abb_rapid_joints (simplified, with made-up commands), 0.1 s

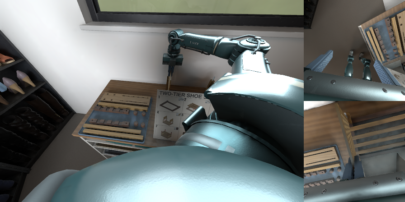R joints 97 78 -98 83 -89 89 55, 434 -524 252, 0 0 -100, -76 -64 0, 3. L joints 121 28 -107 73 117 -97 42, 526 169 436, 0 0 -100, 0 -100 0, 110. Torso joints 422. Base. Head -42 47. Camera 89 -53 610, 51 -46 -73, -67 -74 0
T_ROB_R: MoveAbsJ [97.3,78.1,-98.3,83.0,-88.5,89.0,54.7], v10, fine, tool0;
T_ROB_R: g_MoveTo 3.3;
T_ROB_L: MoveAbsJ [121.4,27.7,-107.3,72.7,116.8,-96.6,42.4], v10, fine, tool0;
T_ROB_L: g_MoveTo 110.0;
Set_torso [422.4];
Set_base [0.0,0.0,0.0];
Set_head [-42.0,47.0];

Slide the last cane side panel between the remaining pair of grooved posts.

T_ROB_R: MoveAbsJ [96.7,78.1,-98.5,83.0,-88.6,88.3,54.7], v30, fine, tool0;
T_ROB_R: g_MoveTo 0.3;
Set_base [0.2,0.2,0.0];
